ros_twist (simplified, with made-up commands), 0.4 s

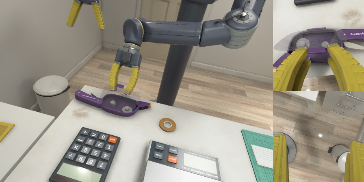R 562 -292 192, 30 17 -94, 50 -87 1, 110. L 680 -13 56, 58 17 -80, 28 -96 0, 36. Camera 1104 267 468, -70 -35 -62, -52 84 11

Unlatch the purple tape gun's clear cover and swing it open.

right_twist: {linear: {x: 0.001, y: 0.000, z: 0.000}, angular: {x: 0.00, y: 0.00, z: 0.00}}
right_gripper: {position: 0.110}
left_twist: {linear: {x: 0.106, y: 0.031, z: 0.043}, angular: {x: 0.01, y: -0.02, z: 0.00}}
left_gripper: {position: 0.035}
